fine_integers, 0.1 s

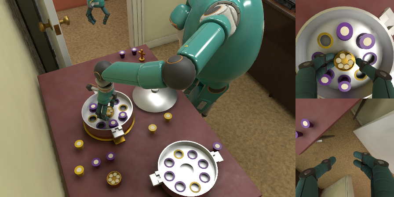R 581 -124 941, 0 2 -100, 100 -6 0, 42, tips 0 -31 145, 12 29 147, -12 29 147. L 419 417 862, 8 -2 -100, -27 -96 0, 51, tips 0 35 146, 12 -34 147, -12 -32 146. Base. Camera 175 1037 1680, 8 -65 -75, -99 -12 0
58109,-12367,94127,-22772,-21418,-264,4250,0,-3050,14540,1151,2919,14667,-1152,2900,14707,41855,41722,86249,30964,-4204,1223,5069,0,3497,14599,1152,-3371,14675,-1151,-3192,14602,0,0,0

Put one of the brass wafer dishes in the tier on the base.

58105,-12336,94128,-22772,-21420,-262,4247,0,-2994,14536,1152,2862,14660,-1151,2871,14701,41855,41721,86749,30948,-4208,1231,6003,0,3883,14599,1151,-3630,14677,-1151,-3992,14702,0,11,2
